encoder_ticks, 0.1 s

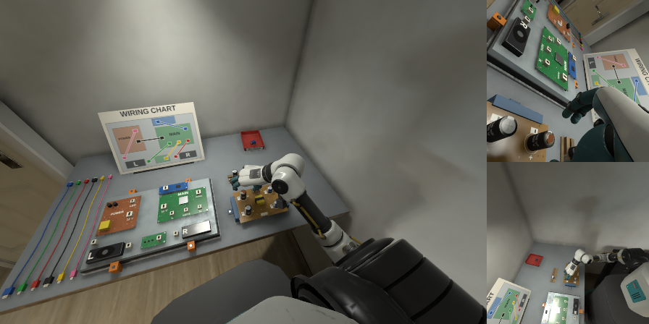R joints -3 30 136 51 -78 -37, 403 -204 108, 33 0 -94, 46 87 16, 58, tips 15 10 124, 24 83 125, 7 83 125, -10 41 66, -21 39 59. Torso joints 382. Base. Head -25 45. Camera 72 -38 636, 63 -30 -72, -42 -91 1
2019,2394,3597,2633,1159,1627,58,15,10,124,24,83,125,7,83,125,-10,41,66,-21,39,59,382,0,0,2048,1764,2559

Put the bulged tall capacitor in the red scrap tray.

2017,2352,3599,2587,1154,1628,57,15,10,125,24,83,125,6,83,126,-10,41,67,-21,39,59,382,0,0,2048,1763,2559
